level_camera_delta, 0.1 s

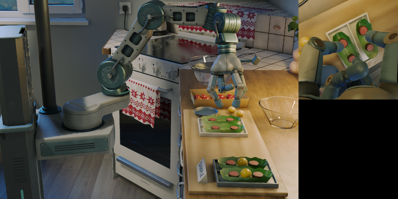R 257 476 1315, 1 95 -32, -95 -9 -30, 34, tips 0 -27 157, 58 0 157, 0 27 157, 23 0 98. Base. Camera 566, 0 33 94, 100 0 0

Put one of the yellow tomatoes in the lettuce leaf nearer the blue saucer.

R522501542501484494499t500500500i500500500m500500500r500500500 B500500500
